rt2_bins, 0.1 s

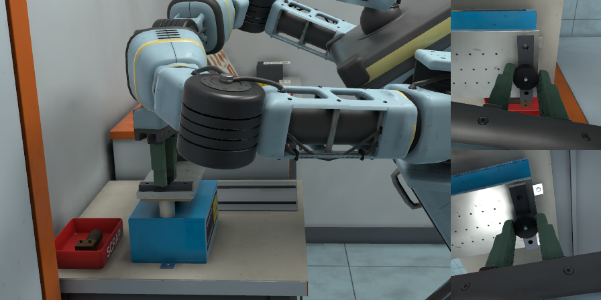R 499 -47 956, 0 0 -100, 2 -100 0, 27. L 499 121 954, 0 0 -100, 24 97 0, 29. Base. Camera 291 1144 1290, 10 -96 -27, -100 -9 -4

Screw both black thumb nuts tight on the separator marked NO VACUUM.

0 128 128 128 127 128 164 158 128 128 128 128 128 164 154 128 128 128
